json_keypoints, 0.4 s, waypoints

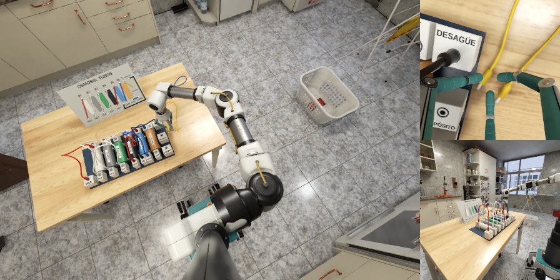R 616 -20 38, 0 0 -100, -29 -96 0, 27, tips 0 -20 199, 17 10 200, -17 10 200. Base. Camera 47 -30 1122, 32 -16 -93, -44 -90 0
{"arm": {"points": [615.8, -19.5, 158.1, 623.1, 2.9, 38.0, 609.5, -42.5, 38.1], "thumb": [0.0, -20.3, 199.2], "index": [17.3, 10.1, 199.6], "middle": [-17.2, 10.4, 199.5]}, "base": [0.0, 0.0, 0.000]}

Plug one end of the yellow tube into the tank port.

{"arm": {"points": [614.2, -18.5, 131.6, 620.7, 4.5, 11.6, 608.4, -41.2, 11.5], "thumb": [0.0, -20.7, 199.2], "index": [17.6, 10.1, 199.7], "middle": [-17.7, 10.8, 199.5]}, "base": [0.0, -0.1, 0.000]}
